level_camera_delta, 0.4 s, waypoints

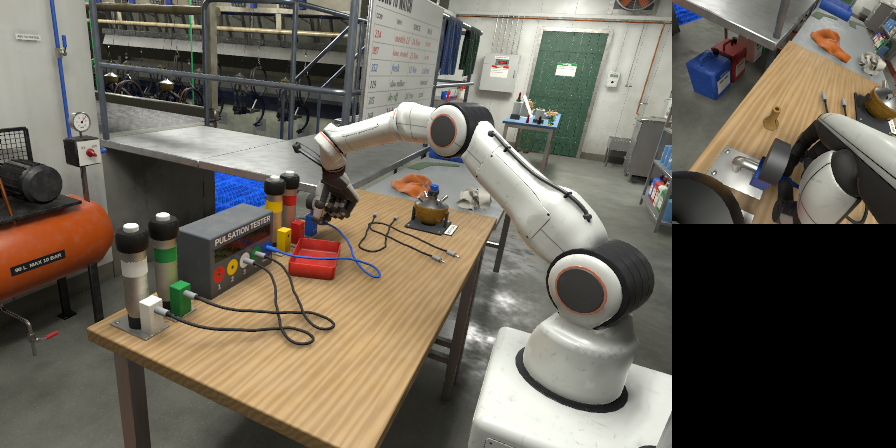R -12 483 1285, -27 96 -8, 50 21 84, 0, tips 21 53 154, 26 80 157, 9 64 88, -14 62 79, -32 60 72. Base. Camera 531, 3 35 94, 100 -8 0

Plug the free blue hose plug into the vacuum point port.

R500500499500499499503t500496500i500504500m500500500r500500500l501500500 B500500500
